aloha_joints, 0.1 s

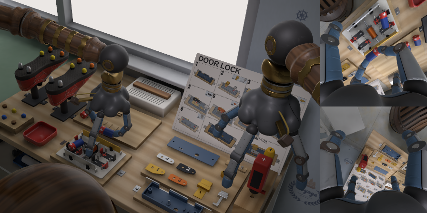R joints 55 102 -78 115 106 -96 -27, 594 -228 345, 0 0 -100, 0 100 0, 195, tips 0 -110 179, 109 0 179, 0 109 179, -109 0 179. L joints 57 91 -101 122 83 -88 -1, 563 278 118, -3 14 -99, -39 91 14, 43, tips 0 30 178, 116 0 177, 0 -32 178, -129 0 171. Torso joints 279. Base. Camera -8 -479 936, 58 54 -61, 70 -71 5
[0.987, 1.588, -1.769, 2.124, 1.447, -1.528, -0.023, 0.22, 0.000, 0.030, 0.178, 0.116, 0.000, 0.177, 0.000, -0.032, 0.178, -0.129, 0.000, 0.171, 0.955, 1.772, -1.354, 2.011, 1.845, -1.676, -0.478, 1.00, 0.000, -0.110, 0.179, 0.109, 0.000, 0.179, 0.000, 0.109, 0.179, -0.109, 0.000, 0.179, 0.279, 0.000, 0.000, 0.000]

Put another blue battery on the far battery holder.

[0.971, 1.578, -1.784, 2.155, 1.434, -1.524, -0.116, 0.14, 0.000, 0.017, 0.172, 0.117, 0.000, 0.176, 0.000, -0.012, 0.168, -0.129, 0.000, 0.171, 0.955, 1.773, -1.354, 2.011, 1.845, -1.675, -0.478, 1.00, 0.000, -0.110, 0.179, 0.109, 0.000, 0.179, 0.000, 0.109, 0.179, -0.109, 0.000, 0.179, 0.279, 0.000, 0.000, 0.001]
